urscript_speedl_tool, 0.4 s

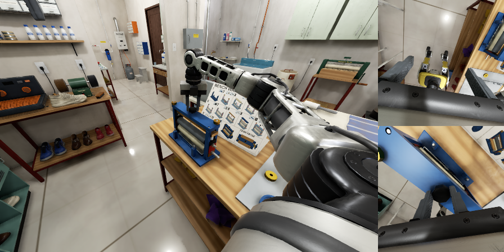R 18 267 542, -1 100 1, 100 1 4, 36. L -245 -33 180, 0 100 0, 77 0 64, 110. Base. Head -40 34. Camera 498, 0 56 83, 100 0 0

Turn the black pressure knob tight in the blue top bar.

speedl(in_tool([0.000, 0.000, 0.001, -0.01, 0.00, 1.97]), a=5) # right
rq_move(182) # right
speedl(in_tool([0.000, 0.000, 0.000, 0.00, 0.00, 0.00]), a=5) # left
rq_move(0) # left
set_base([0.000, 0.000, 0.000])
set_head([0.00, 0.00])
